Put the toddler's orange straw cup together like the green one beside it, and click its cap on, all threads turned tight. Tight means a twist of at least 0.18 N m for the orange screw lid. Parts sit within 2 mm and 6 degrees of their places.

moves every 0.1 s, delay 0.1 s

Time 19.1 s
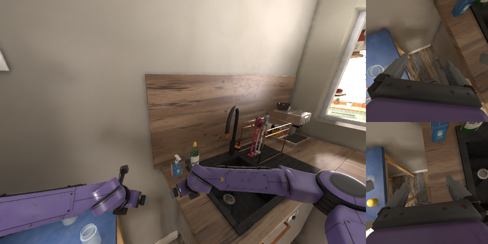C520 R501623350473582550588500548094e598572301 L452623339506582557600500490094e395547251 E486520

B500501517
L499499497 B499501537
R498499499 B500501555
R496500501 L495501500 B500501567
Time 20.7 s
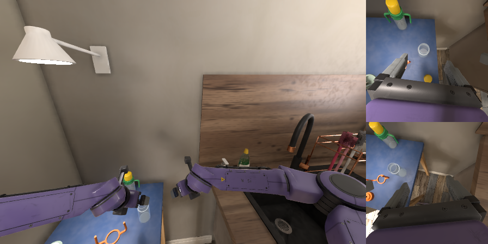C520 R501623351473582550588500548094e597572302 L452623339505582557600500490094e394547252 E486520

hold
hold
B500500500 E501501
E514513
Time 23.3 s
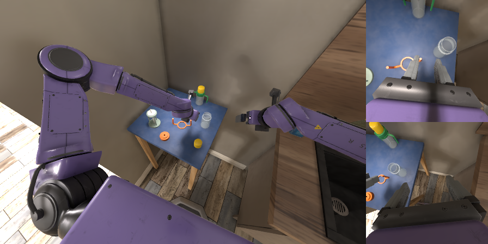C552 R575608330507582557599500488094e625557235 L515634358529581550586500450040e431543318 E522552

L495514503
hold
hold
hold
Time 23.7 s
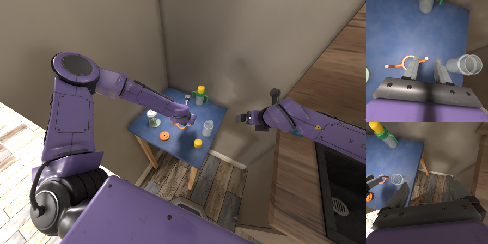C552 R575608330507582557599500488094e625557235 L513641360527581552589500454040e431547320 E522552

hold
L501508503
L503518506
L504529509
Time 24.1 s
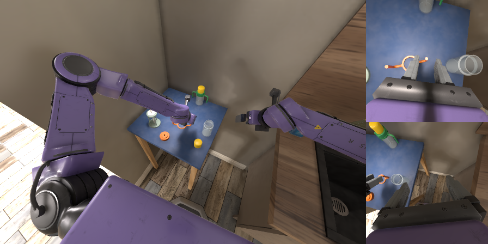C552 R575608330507582557599500488094e625557235 L513642360527581552589500454040e432547320 E522552

L505533510500500499500
L505530509
L504523507
L502513504500500500500
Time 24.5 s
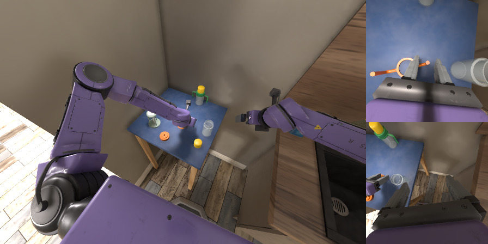C552 R575608330507582557599500488094e625557235 L515653364527581552589500454040e435554323 E522552

hold
hold
hold
R500500500500500500491 L500500500500500500466
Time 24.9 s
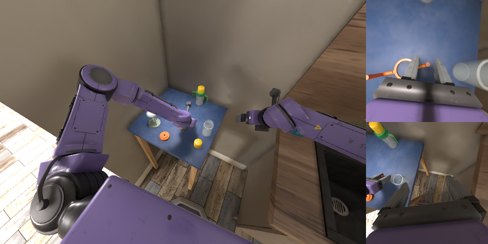C552 R575608330507582557599500488094e625557235 L515656364527581552589500454040e437557324 E522552

hold
hold
hold
R499497500500500501500 L500495500499499500500
R498492500501501504500 L499487499498498500500
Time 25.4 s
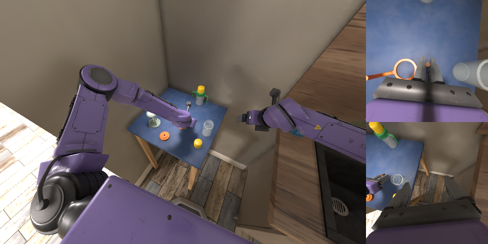C552 R575608330507582557599500488085e625557235 L515656364527581552589500454012e437557324 E522552

R493486500503502508500 L498481499494495499500
R488482499504503513500 L496479497487489499500
R479481499505504516500 L494479496481483498500
R473482500506505520500 L493478495476480498500
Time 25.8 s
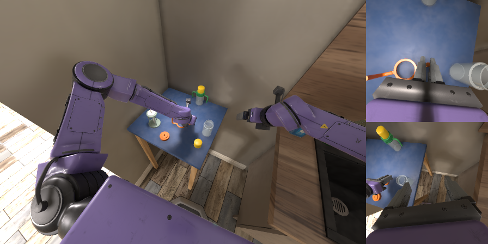C552 R573604330502581559599508486085e626558233 L514651364525584548591496459012e436553323 E522552

R467486501507505521500 L492478494475479498500
R463489500507505523500 L491477494474479498500
R461491499507505522500 L490477493474479498500
R460492499507505523500 L490477493474479498500
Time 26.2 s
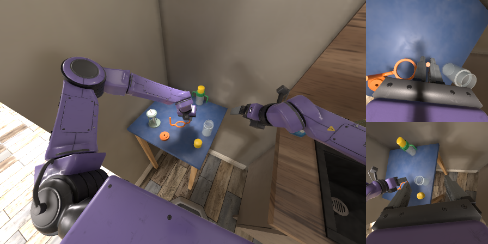C552 R563599330486574565592534481085e627561233 L512643362518595527598486486012e433550321 E522552

R460494500507505522500 L491477493474479498500
R459496500507505523500 L492477493474479498500
R459497500507505523500 L492476493475479497500
R459498499508505523500 L492476493475479497500
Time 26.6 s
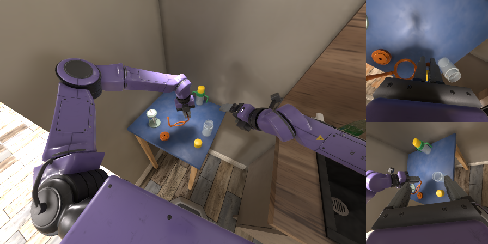C552 R549597330472563573578559480085e627566235 L508634360517599500597483517012e430551321 E522552

R459498499508505522500 L491475493475479498500
R460499499508506522500 L491475494474479498500
R460500499507506523500 L492476494474479498500
R461500499507506523500 L493476494475479498500
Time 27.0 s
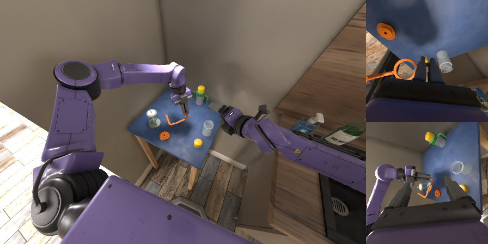C552 R534596330462546580558579482085e625574240 L505626357523594475588490546012e428552321 E522552

R462500499507505523500 L494477495475479498500
R464500499507505522500 L494476495475479498500
R466500499507505523500 L494477495474479498500
R468500500508506522500 L495478496475479498500
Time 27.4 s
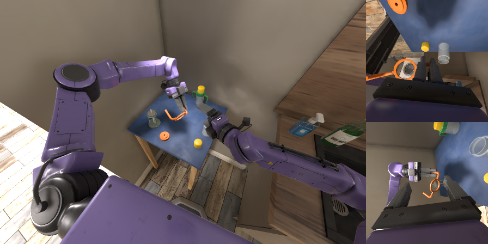C552 R520596330457528586532594486085e620588247 L503617355535582455573506568012e426554321 E522552

R473500500507506521500 L495480497475480498500
R479499500507505519500 L497482497476480497500
R486499499505504515500 L498486498480483497500
R492499500504503511500 L499491498485487498500
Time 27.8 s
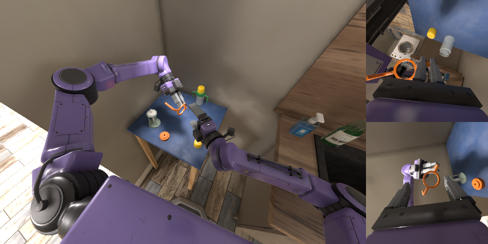C552 R510596330458510590506600492085e611604251 L501610354550565443555527579012e423557321 E522552

R497499500503502506500 L500495499490492499500
hold
R500500500501500501500
hold
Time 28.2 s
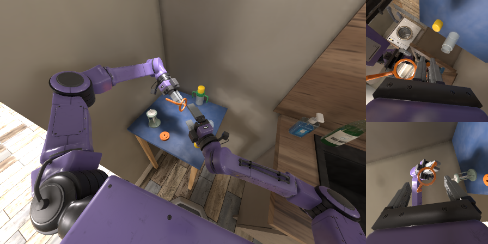C552 R508596330460502592496600496085e607610250 L501607354558556441545539580012e420559320 E522552

hold
hold
R496499508499500500500
R492499518
R487498528
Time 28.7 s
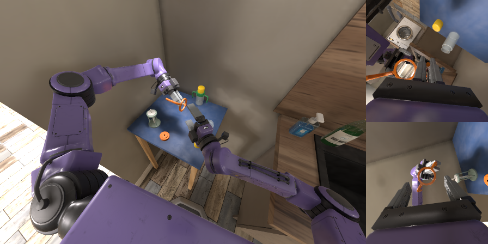C552 R508596331460501592496600497085e607611250 L501607354558556441545539580012e420559321 E522552

R484498533499501499500
R485499530
R489499523
R494500513499500500500
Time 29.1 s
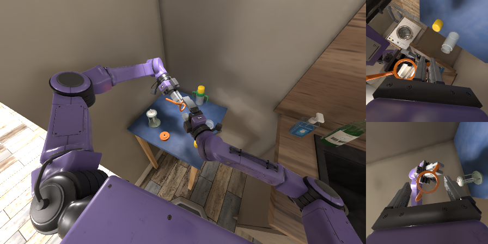C552 R503595341461503592496600495085e600609258 L501607354558556441545539580012e420559320 E522552

hold
hold
hold
hold
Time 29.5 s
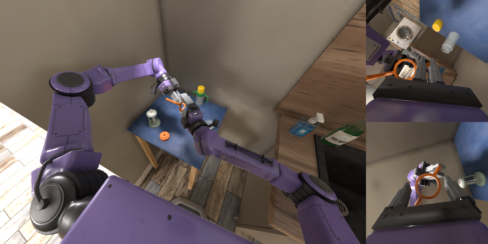C552 R501595345461504592496600495085e598609260 L501607354558556441545539580012e420559320 E522552

R500500500500500500471
hold
hold
hold
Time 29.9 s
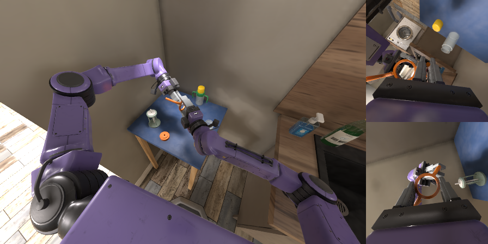C552 R501595345461504592496600495060e598609260 L501607354558556441545539580012e420559320 E522552

hold
hold
L500500500500500500528
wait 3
L497497502
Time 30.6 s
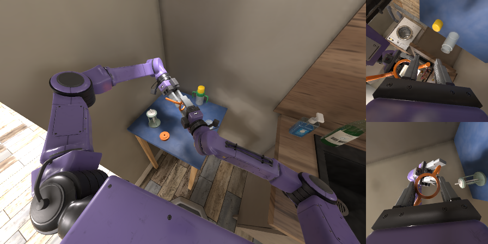C552 R501595345461504592496600494060e598609260 L501607354558556441545539580040e420559320 E522552

L492491508
R501500500499499498500 L485488513504502503500
R502501500497498494500 L480488515510505508500
R506503501494497488500 L477491512516508513500
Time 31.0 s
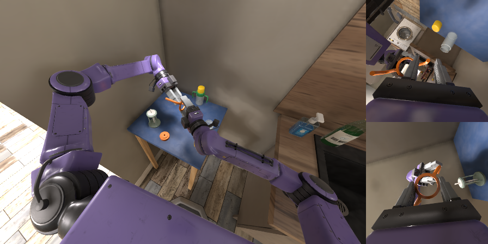C552 R501595345460505592497600494060e598608260 L498605357557558441545538581040e421559320 E522552

R512506502490496481500 L475495508520510517500
R518509504487495476500 L474500504523511519500
R523510505486494473500 L474502502524511520500
R526512505485493472500 L474504501524511520500
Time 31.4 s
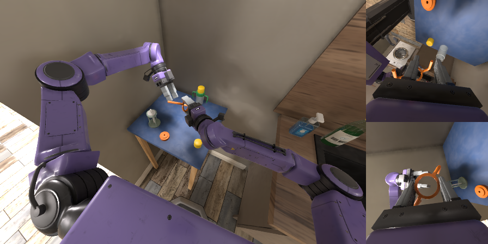C552 R506598346459525588521596483060e603596262 L489603360536580453549527583040e421551318 E522552

R529513505484493472500 L474504500523511519500
R530515505484493472500 L474505500523512519500
R531516506484493472500 L474506500523512519500
R532518505485493472500 L475506500523511520500
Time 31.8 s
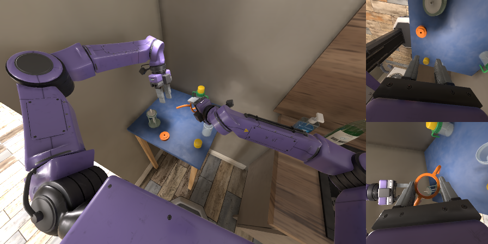C552 R516603348466553578553579470060e607577263 L479605360511596476555514582040e417543313 E522552

R532520505485493472500 L476507500523511520500
R532523504485494472500 L476507500523511520500
R532526504484494471500 L476508500523512520500
R531531505485494471500 L476510501523511519500e497484486
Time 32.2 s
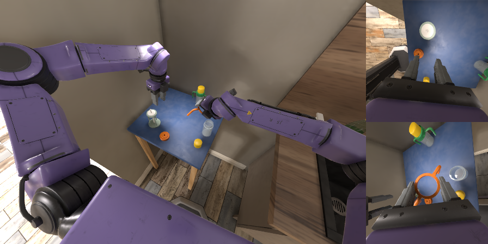C552 R527610350482575563578550463060e605564264 L471608360485599505564506577040e414537308 E522552

R529537504485493471500 L477511502524511519500e500485488
R525543503486494474500 L479513503523511519500
R520548502488495477500 L481515504522511518500
R513545501492496484500 L485516505518509515500
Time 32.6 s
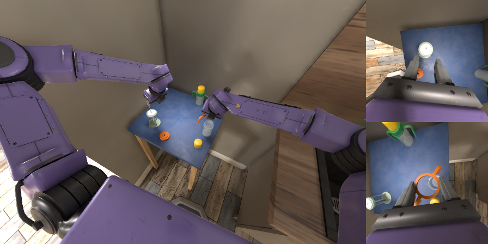C552 R537623351506588547592514464060e596559269 L463612361466587535573501568040e413532304 E522552

R506536500496498491500 L490514505513506511500
R502522500 L494510504508504507500
R500512499 L497506502504502504500
R500505499500500500500 L499503500502501502500
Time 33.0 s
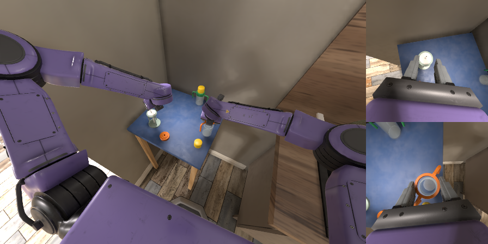C552 R540636351515589543594501466060e590562272 L459616363459575551578500562040e417530304 E522552

hold
hold
hold
R499502500 L500500500
R498505499499499501500
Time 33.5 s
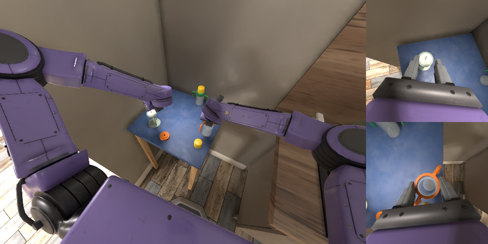C552 R540636351515589543594501466060e590563273 L459617363458574552578500562040e418530305 E522552

R498506499
R499504499
R500502498
R500501497
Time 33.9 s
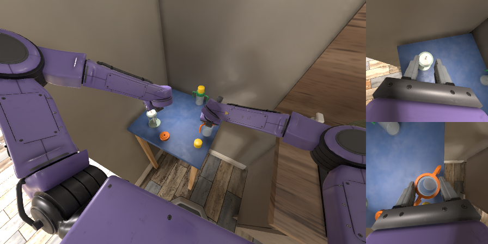C552 R539638351514590542594501467060e590564273 L459617363458574552578500562040e418530305 E522552

R499500497502500500500
R499500498504500499500
R499501499507500498500
R500502499509500497500
